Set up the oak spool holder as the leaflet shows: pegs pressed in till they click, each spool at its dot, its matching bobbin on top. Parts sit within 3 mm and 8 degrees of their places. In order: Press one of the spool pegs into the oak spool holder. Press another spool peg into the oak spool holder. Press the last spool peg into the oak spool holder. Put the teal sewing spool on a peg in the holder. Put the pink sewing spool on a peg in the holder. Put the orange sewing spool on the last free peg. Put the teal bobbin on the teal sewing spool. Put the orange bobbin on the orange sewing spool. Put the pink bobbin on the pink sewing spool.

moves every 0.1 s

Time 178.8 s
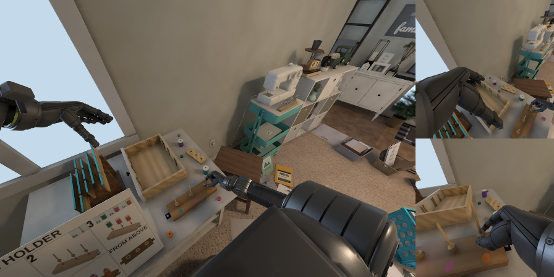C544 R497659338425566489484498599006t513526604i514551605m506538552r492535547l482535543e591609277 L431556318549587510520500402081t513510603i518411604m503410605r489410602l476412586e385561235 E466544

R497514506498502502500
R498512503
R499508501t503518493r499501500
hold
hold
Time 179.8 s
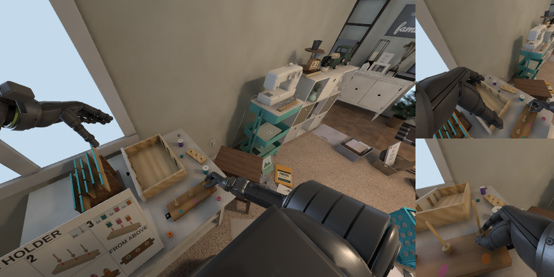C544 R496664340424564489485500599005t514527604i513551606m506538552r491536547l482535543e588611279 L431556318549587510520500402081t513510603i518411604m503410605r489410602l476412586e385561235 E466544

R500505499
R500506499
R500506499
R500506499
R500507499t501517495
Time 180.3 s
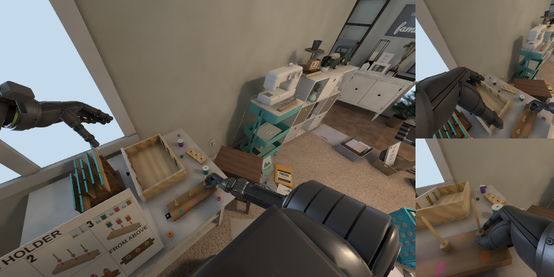C544 R496667340424564489485500599005t515527604i513551606m506538552r491536547l482535543e587611279 L431556318549587510520500402081t513510603i518411604m503410605r489410602l476412586e385561235 E466544

hold
R500499499t498516495i503482493
R501496499
hold
hold
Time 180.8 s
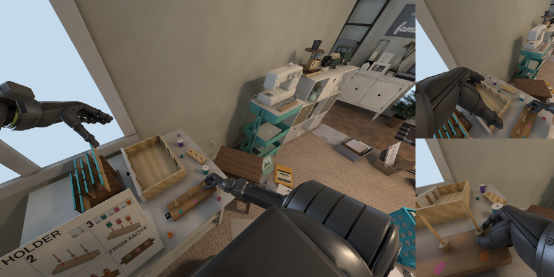C544 R496667340424564488485500599005t513527604i516551606m506538552r491536547l482535543e587611279 L431556318549587510520500402081t513510603i518411604m503410605r489410602l476412586e385561235 E466544

R500499499
hold
R500499499
R500496499t504516494i500482492
R500493499
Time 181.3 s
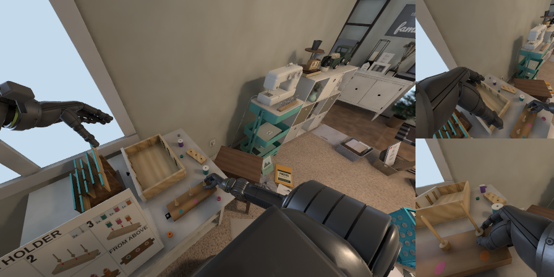C544 R496667340424564488485500599005t512527604i516551606m506538552r491536547l482535543e588611279 L431556318549587510520500402081t513510603i518411604m503410605r489410602l476412586e385561235 E466544

hold
R500496499t505518494i500483493
hold
hold
hold
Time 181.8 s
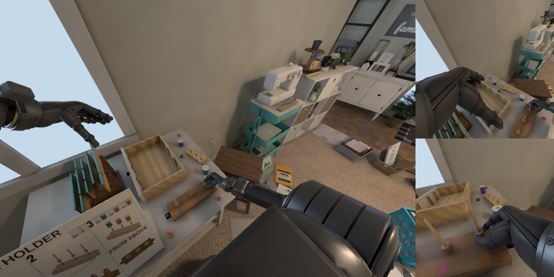C544 R496665340424564488485500599006t516526605i513550605m506538552r491536547l482535543e588611279 L431556318549587510520500402081t513510603i518411604m503410605r489410602l476412586e385561235 E466544

R501499499497499504500
R502500500494499507500t500518493i503484494
R502500500493500508500
R502500501494500506500
R501499500496500504500t499517494
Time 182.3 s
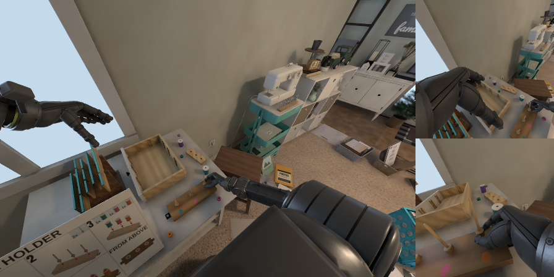C544 R496665340420558484484505599005t516526604i514551605m506538552r491536547l482535543e590607285 L431556318549587510520500402081t513510603i518411604m503410605r489410602l476412586e385561235 E466544

R501499500498500503500
hold
hold
hold
R500500498503500500500
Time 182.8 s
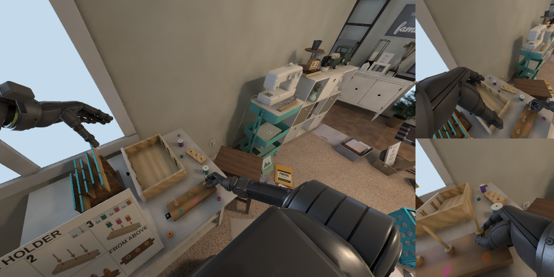C544 R496665340418554483484507598005t515526604i514551606m506538552r491536547l482535543e590606287 L431556318549587510520500402081t513510603i518411604m503410605r489410602l476412586e385561235 E466544

R499501498507500499500
R499501498509500499500
R498501498510500499500
R499502498509500500500
R499502498507500500500
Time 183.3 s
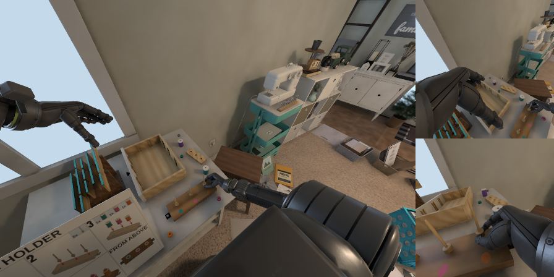C544 R496666340418557489484496599005t515526604i514551606m506538552r491536547l482535543e589610281 L431556318549587510520500402081t513510603i518411604m503410605r489410602l476412586e385561235 E466544

R500502498t499517494i502482493
hold
R500500499
hold
hold
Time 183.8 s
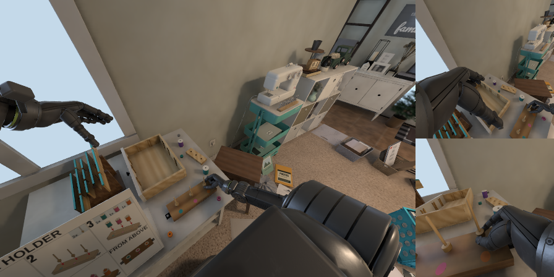C544 R496666340418557491484492598005t514527604i513551606m506538552r491536547l482535543e588611280 L431556318549587510520500402081t513510603i518411604m503410605r489410602l476412586e385561235 E466544

hold
R500500499
R500501499
hold
R500501499
R500501499
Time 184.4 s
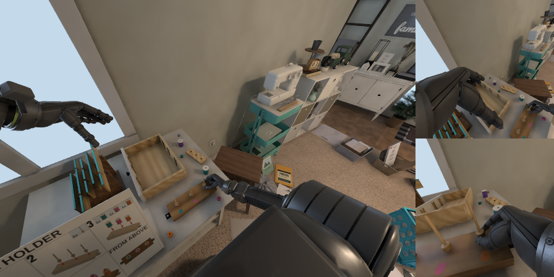C544 R496667340418557491484492598005t514527604i513551606m506538552r491536547l482535543e588611280 L431556318549587510520500402081t513510603i518411604m503410605r489410602l476412586e385561235 E466544

R500501499
R500501499
R500501499
R500502499
hold
